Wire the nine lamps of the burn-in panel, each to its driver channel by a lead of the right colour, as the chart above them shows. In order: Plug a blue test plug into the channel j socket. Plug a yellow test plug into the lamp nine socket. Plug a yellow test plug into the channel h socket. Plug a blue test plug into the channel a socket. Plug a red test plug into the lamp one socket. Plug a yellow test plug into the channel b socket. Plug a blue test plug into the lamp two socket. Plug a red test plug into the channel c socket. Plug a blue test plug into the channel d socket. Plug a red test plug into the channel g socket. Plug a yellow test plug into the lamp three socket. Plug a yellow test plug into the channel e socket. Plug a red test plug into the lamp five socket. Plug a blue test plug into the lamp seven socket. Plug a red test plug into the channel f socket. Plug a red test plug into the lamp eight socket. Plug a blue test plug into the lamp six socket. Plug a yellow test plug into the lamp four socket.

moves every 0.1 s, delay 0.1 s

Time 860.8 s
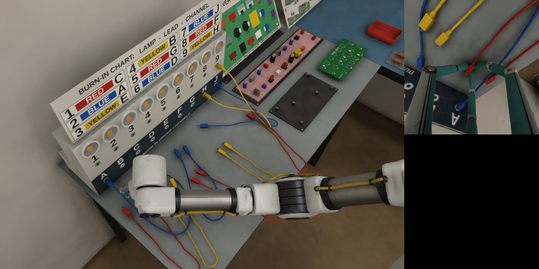C555 R453738351475595519439500421013t500485700i510507698m490507699e559688329

R505505497512501515500t500507498i497495499m504495498
R506505496514500518500i499495499
R505505496514500518500
R505505496514500519500i502495500
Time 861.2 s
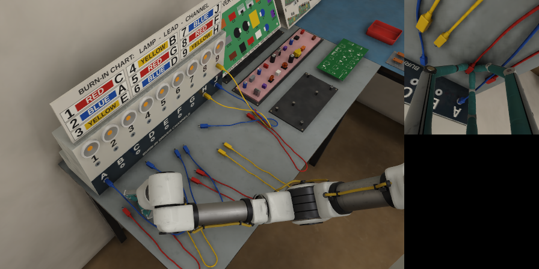C555 R453738351460586531439500421011t500485699i507507697m491507699e569694328

R504505496512500515500i502495501m502494499
R503504497508500510500
R501503498i505495502m501495499
hold
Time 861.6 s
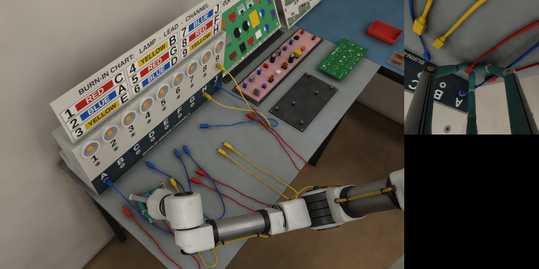C555 R453738351447574541439500421010t500485700i505506697m491506699e580700328

R500503500500500500500
R500503500
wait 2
Rt500516494i499490499m509489495
R500502500t500525490i488483493m520482489
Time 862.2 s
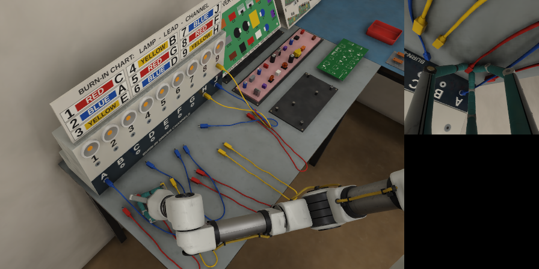C555 R453738351446574541439500421010t500484700i505506697m491506699e581701328

R500497500t500531487i481479488m527478484
R500491499i482478488
R500479499t500529487m523478485
R500468498499501499500t500522492i491483494m513483492
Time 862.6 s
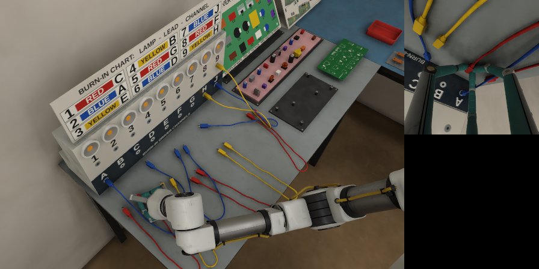C555 R453737351447574541439500421006t500485699i504505696m495505698e581700328

R499456498499502498500t500521492i493483494m512484492
R496448498499502498500m511484492
R490444497499502498500t500524491i493483495
R482445496498502498500
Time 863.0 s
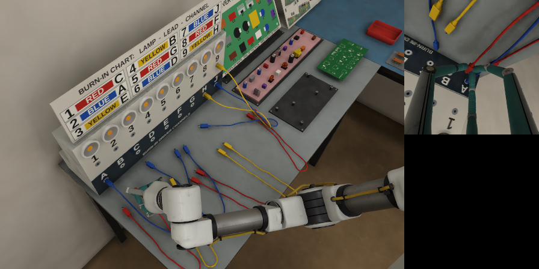C555 R453724351448575541438500422007t500485699i505505697m495505698e576698328

R473449497498502497500i494483495m510484493
R466456500
R465468507499502498500
R468480511499502498500t500521493i484489492m518488491
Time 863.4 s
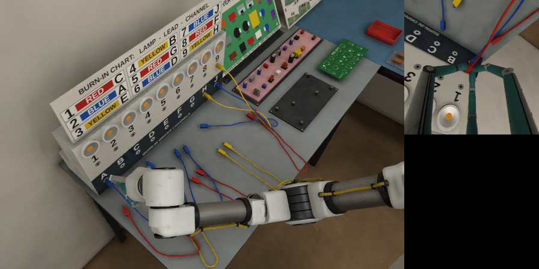C555 R445707350451577541436500423007t500485699i505505697m495505698e561690327

R476490513
R484495510
R492498506
hold
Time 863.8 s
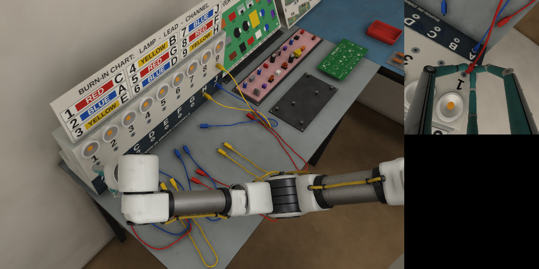C555 R435702355454579541434500425007t500486699i504506697m496506698e552682328

hold
Ri485487492m518486490
hold
R500499499499500500500t500522492i482486490m520484489
R495500502497504497500t500523491i481485489m521483488
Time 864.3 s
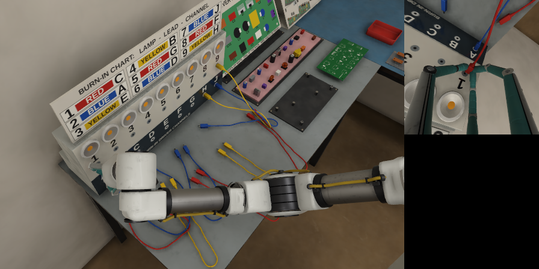C555 R434702355453579541434500424007t500486699i505506697m496506698e551681328

R491501504496507495500t500524491i481484489m522483487
R490500505497506496500
R492500504
R495499503501501501500
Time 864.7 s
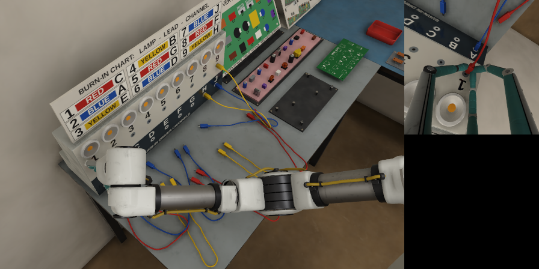C555 R432703357459582540430500428006t500486699i504506697m496506698e547677327

R496498502503500503500
R496499502505500506500
R496499503506500507500t500526490i479484488m523483487
R495499504506500508500t500529488i475482485m527481484
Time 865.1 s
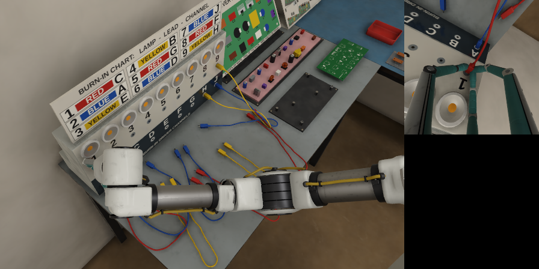C555 R431703358457580542430500429006t500486699i504506697m496506697e547677328

R494498504506500507500t500532486i471480483m530479481
R493498505505500506500t500533486i469479482m531478480
R492498505
hold
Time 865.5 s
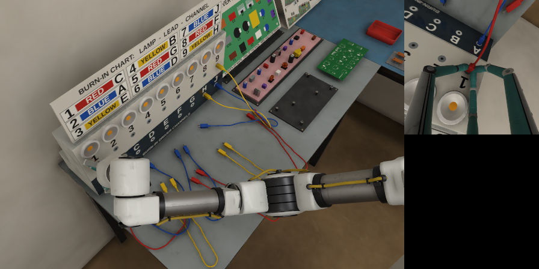C555 R430702359452574547429499429006t500487698i504506696m497506697e550680328

hold
R495498502
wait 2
R498499500
R501500498t500525490i476484487m524483486
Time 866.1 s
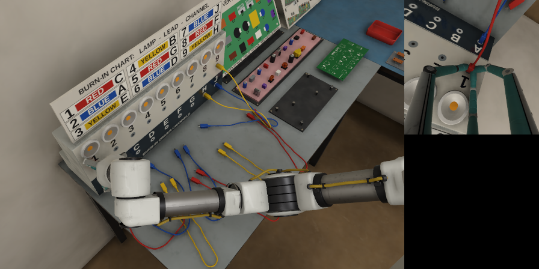C555 R429702360451573548429499429006t500486698i504506696m498506697e550680328

R501501497t500509497i492494496m508494496
R502500497t500499500i501500500m501500500
R506496493t500499500m500501500
R512491488500500500500t500499500i502501500m499501500
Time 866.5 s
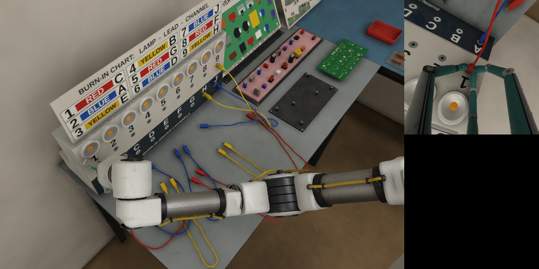C555 R429702360450572548429499429008t500485699i505507697m496507698e550681328

R521485482497502498500t500499500i502501500m499500499
R530481479494505495500t500498499i502501500m498501499
R540487485492507493500t500498500i504501501m496501500
R547496495491508492500i506501502m492502502
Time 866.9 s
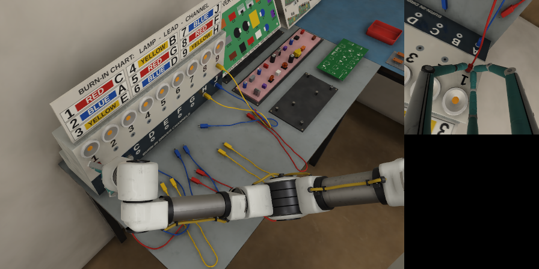C555 R436699355453575547428498431013t500483698i508508697m494508697e552683326

R552506507490508491500t500500501i506501502m492501502
R552514515490508491500i504501501
R550519519490508491500i503501501m497500501
R547524519491508492500
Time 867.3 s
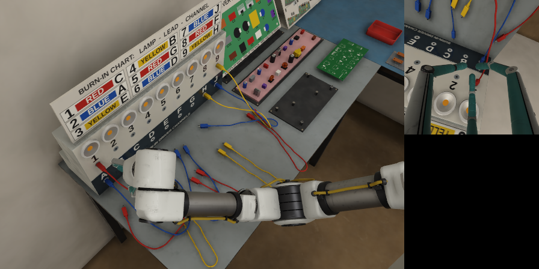C555 R454700355464584541422497438022t500482699i514509699m486510699e557687325

R538533516491508492500t500499500
R527542512491507492500m499500500
R514545507490507491500
R505542503491507492500
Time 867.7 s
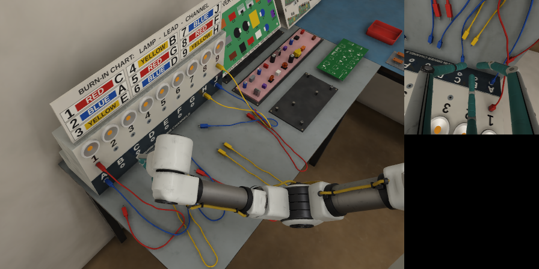C555 R468712361476591534416498445025t500481699i516510700m484510700e563692326

R501533500494505494500
R500524499
R500513498
hold
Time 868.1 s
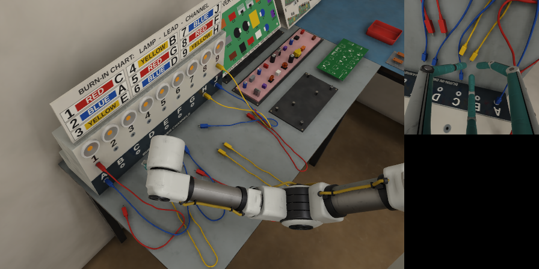C555 R470725362485595527413500451025t500481699i516510700m484510700e563692325

hold
R501499499
hold
R501500499
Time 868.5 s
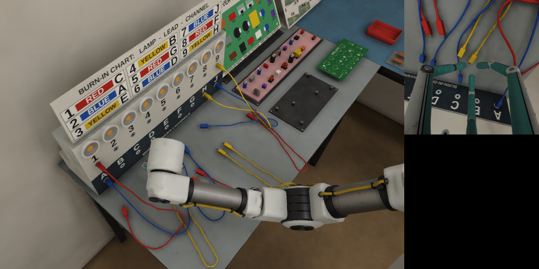C555 R470727362485595527413500451025t500481699i516510700m484510700e563692324

R500505498
R500511498
R501518498
R501522498500499501500
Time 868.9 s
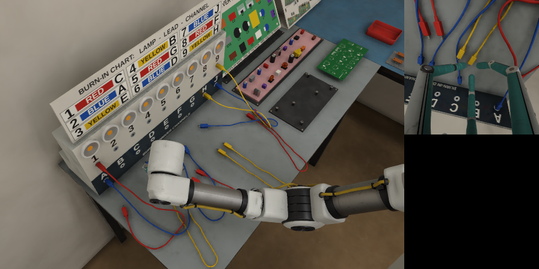C555 R470730361485595527413500451025t500481699i516510700m484510700e564692324

R501521498
R501516498
R501510498500500500500
R500506498
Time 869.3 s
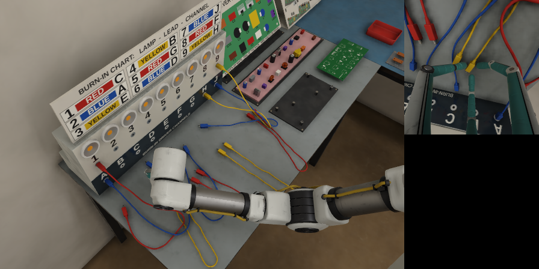C555 R470737361484595527413500450025t500481699i516510700m484510700e567694324

R500504499
Ri502500501
Ri503501502
Rt500502500i501500502m503498500
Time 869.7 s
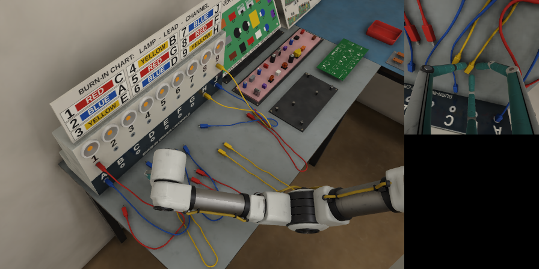C555 R470737361484595527413500450024t500481699i514508698m484510700e567694324

Rt500504500i499499501m505497500
Rt500504500i498499501
Rt500504500i498498501m505497500
Rt500499500i503501502m501499500
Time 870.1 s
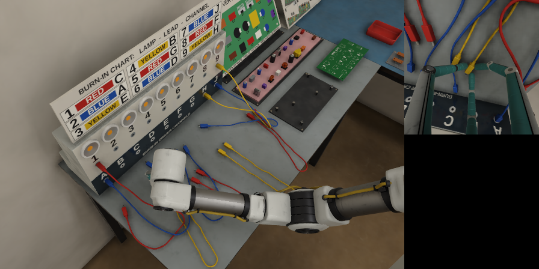C555 R470738361484595526413500450017t500484700i511508698m488508700e567694324

Rt500504499i499498500m505496498
R501502500502500500500t500506498i497497499m506495497
R502503498507500504500t500507498i496496499m506495497
R503504496514500508500
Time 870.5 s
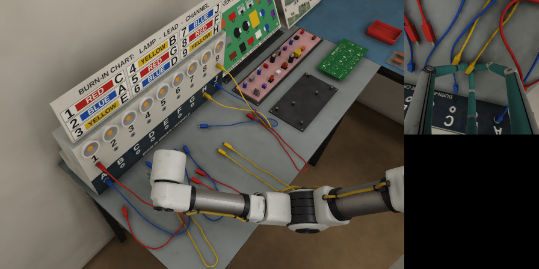C555 R470738361484595528413500450013t500485699i510507698m490507699e567694324

R504504495518500510500
R504504494520500511500i501496500
R503505495521500512500
R503505494520500511500i500497500m505496498
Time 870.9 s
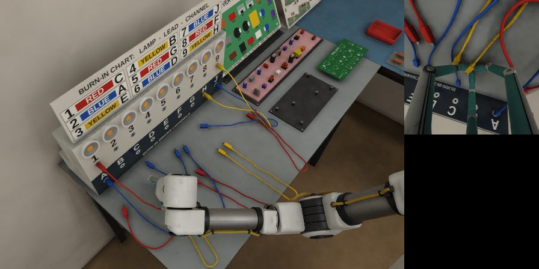C555 R471738361474585546413500450011t500485699i507507697m491507699e575699322

R502504496514500508500
hold
R500502499
hold
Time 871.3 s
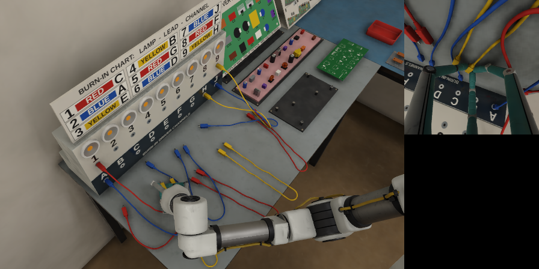C555 R471738361467574558413500450009t500485699i505507696m493506698e583703321

hold
Rt500512496i494493498m511491495
R501501499t500521492i484487492m522485489
R501496499t500528489i476482487m529481484
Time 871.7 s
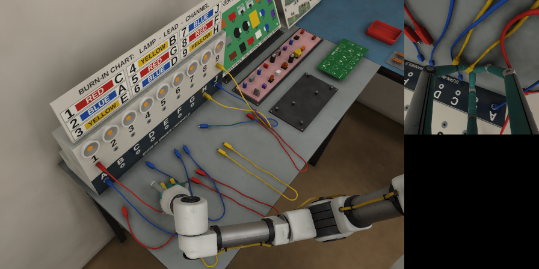C555 R471738361466574558413500450008t500485699i504506696m494506698e583703321

R500489499500499500500m528481484
R499478499500495500500t500524491i481484490m524483487
R495470499499491499500t500519493i486487493m519486490
R483467498498488498500
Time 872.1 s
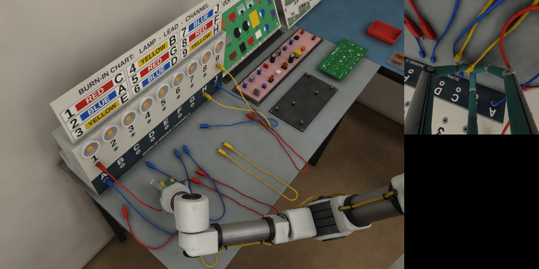C555 R470734361465574557415500448006t500486698i503506696m495506698e583703321

R469469499498487498500
R457479504498486498500
R452491511498486498500
R457499518497486498500
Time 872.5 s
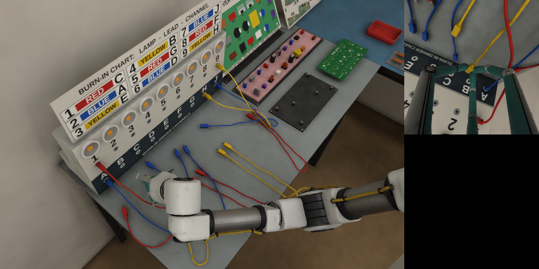C555 R459725361458576549424501435007t500486699i503506696m495506698e576699326

R466502520497487498500t500522492i482485491m522484488
R477503517498490499500t500525491i479484489m525482486
R486502512t500527489i476482486m528480484
R492501506t500520493i485487492m520485490
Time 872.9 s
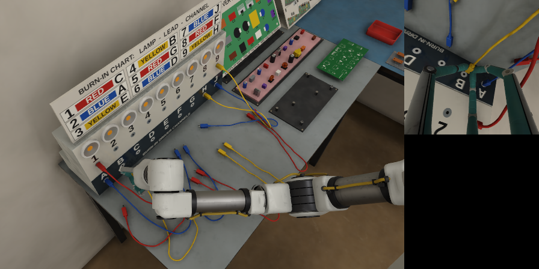C555 R447727367454579541434500425006t500486699i503506696m495506698e568693332

Rt500519493m519486490
hold
Ri486487492
hold
Rt500521492i483486491m521484488
R497500501500501500500t500522491i482485490m523483487
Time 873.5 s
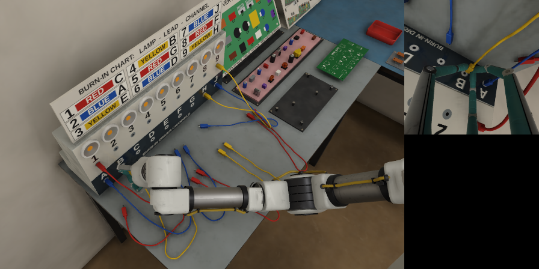C555 R445727368453579540435500424006t500486699i503506696m495506698e567692333

R494500504499502499500t500523491i481485490
R492500505
R493499505
R494499503502500502500
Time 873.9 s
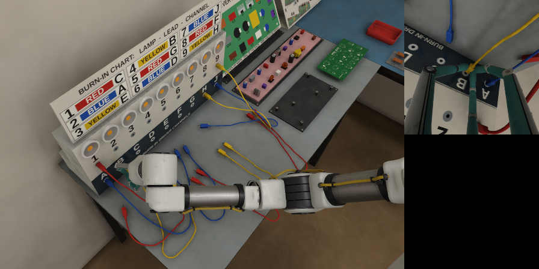C555 R443728370455580540434500425006t500486698i503507696m495506698e565690334

R495498502503500504500
R496500502505500506500
R495499503506500507500t500524491i479483489m525482486
R494499504507500507500t500527489i476481486m529480483
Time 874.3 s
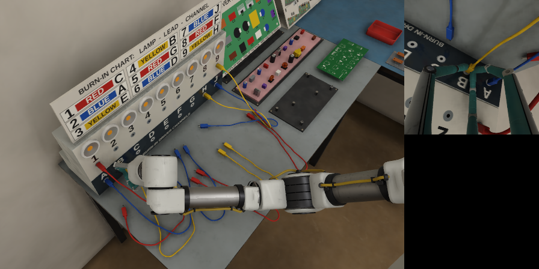C555 R442727371451576543433500425006t500486698i503507696m496506698e565691334

R493498504506500507500t500530487i472479483m532478480
R493498505505500506500t500532486i470479482m533477479
R492498505
hold
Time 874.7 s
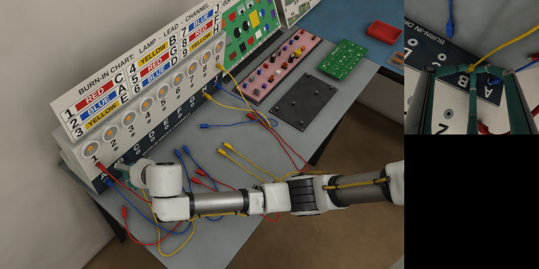C555 R441727372447570548433500426006t500487698i504506696m497506698e568692333

hold
hold
R498498500
R501499497t500524490i477484487m525482485
R502499497t500508498i492494497m509494496
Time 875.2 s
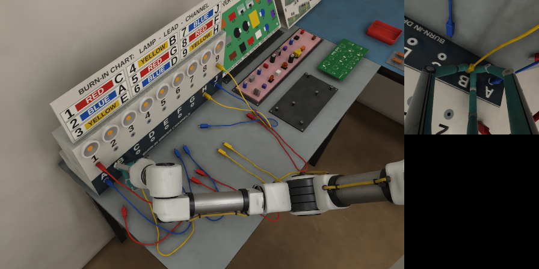C555 R440727373446569548433500426005t500487698i504506696m497506698e568693333

R502499497t500499500i501500500m501500500
R506496493t500499500m500501500
R512491489t500499499i502501500m499501499
R520485484496499495500t500499499
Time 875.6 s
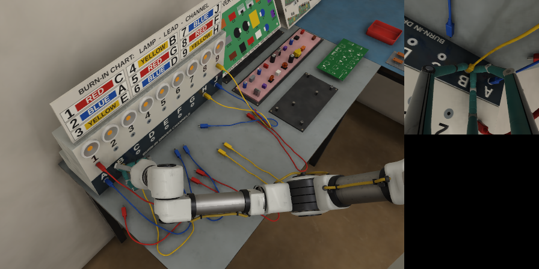C555 R441727372446569548433499426010t500484699i505507697m495507699e569693333

R527479483492497489500t500498500i502501500m499501500
R535478492489496485500i504501501m496502501
R540482504488496484500t500499501i507501502m492502501
R538490522487496483500t500500501i507501502m492501501
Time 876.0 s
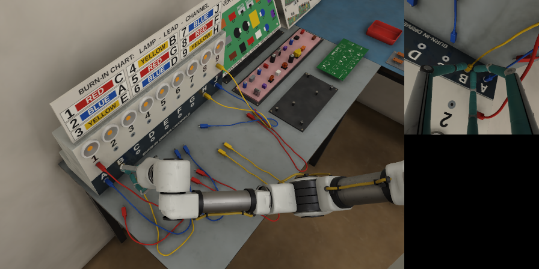C555 R450722367451577541435500424015t500482698i508508697m493509698e571694333

R529499535487496483500m494500501
R510507538487496483500i503501501
R494513533488496484500
R487512522491497489500t500499500
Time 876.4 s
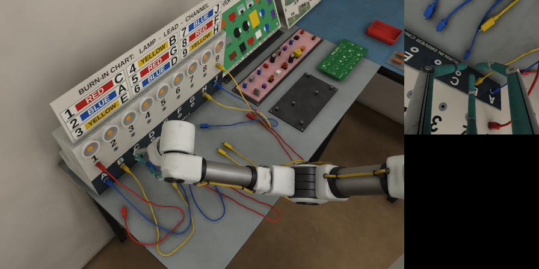C555 R461722376466590526439501421023t500482699i515509699m484509699e569690342

R488509513i501500500
R493505506
hold
hold
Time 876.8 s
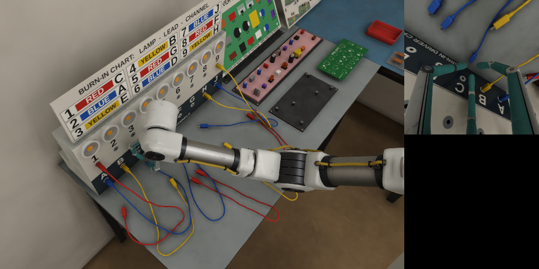C555 R458727382475595518441500419025t500481699i516510699m484509700e561682345

hold
hold
R501505498
R502512497500499500500
R502520497500498500500
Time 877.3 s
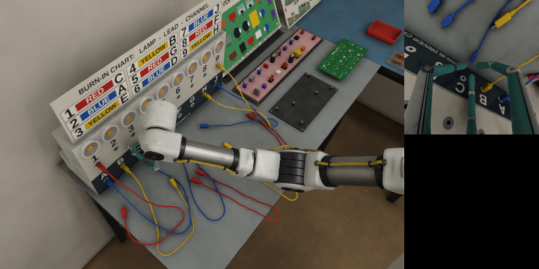C555 R457727382474595518441500419025t500481699i516510699m484509700e561682345

R502523497500498500500
R502521498500498500500
R502516498
R501510499
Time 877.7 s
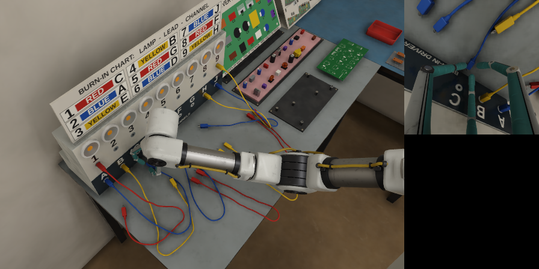C555 R458735381474595517443500418025t500481699i516510699m484509700e563684345

R500506499
R500504499
hold
Ri503501502
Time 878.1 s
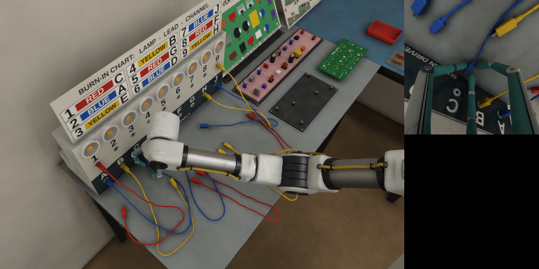C555 R458737381474595517444500417024t500481699i515509698m484509700e563685344

Rt500502500i501500502m502498500
Rt500504500i499499502m504497500
Rt500504500m504497500
Rt500504500i499498501m505498500
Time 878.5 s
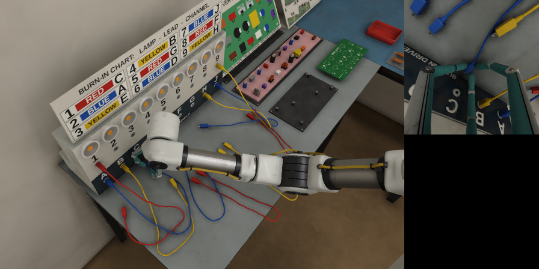C555 R458737381474595517444499417019t500483699i512508698m486508700e563685344

Rt500499500i498498501m501500500
Rt500499500
Ri498498501
Rt500505499i500499500m505497498
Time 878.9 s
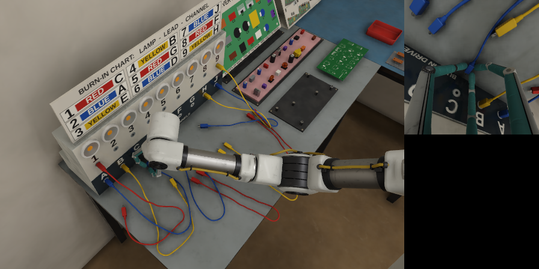C555 R458738381474595517444499417016t500482700i509507698m488507700e563685344

R501501499501500501500t500508498i498497499m508495497
R502502499505500506500
R504504497509500512500i497496499m504495499
R506504496512500517500
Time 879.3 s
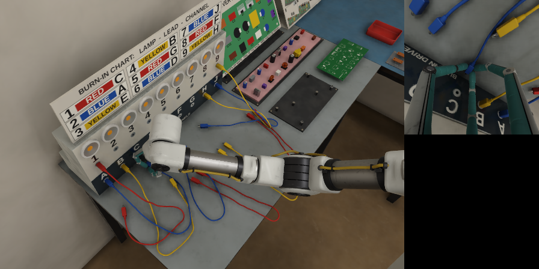C555 R458738381470593520444500417011t500484699i507506698m492507699e565686344

R506505495513500519500i499495499
R505505496513500520500i501495500m503495498
R504505495513500519500
R503503496509500513500
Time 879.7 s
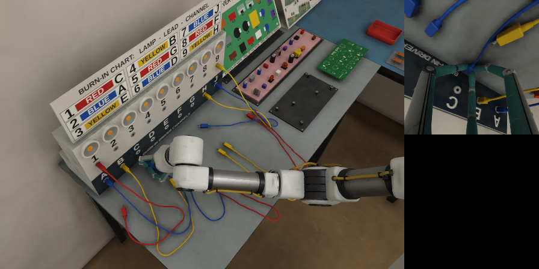C555 R458738381451580533444500417010t500484699i505506697m492506699e580696341

R502503497505500507500
Ri504496501
hold
R500502499
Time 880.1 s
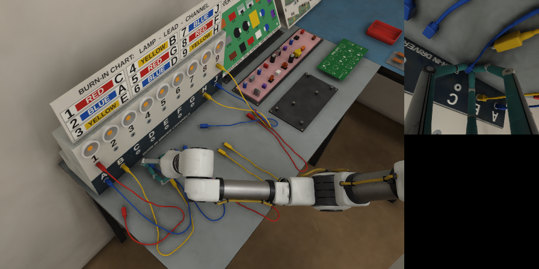C555 R458738381444574538444500417009t500484700i505506697m492505699e587699339

Rt500511496i502493500m505493497
Rt500518493i492487495m515486492
R501502498t500527489i481480489m526480485
R504500496t500529488i479479488m527479484
